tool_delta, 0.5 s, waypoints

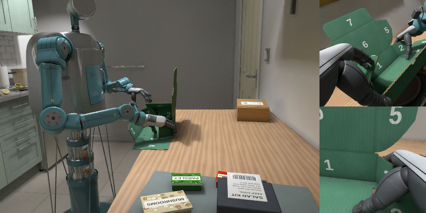R 11 355 1096, 35 73 58, 93 -18 -33, 83, tips 16 -2 125, 22 96 125, 4 96 125. L -107 283 1323, 28 84 -46, -72 50 47, 81, tips 16 0 124, 22 -96 125, 4 -95 125. Base. Camera 1230, -1 21 98, 100 4 0

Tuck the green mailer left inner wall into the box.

R491497507498498498498t485501498i500499501m500500500 L484475516502496495499t500500500i499502501m501500500 B500500500
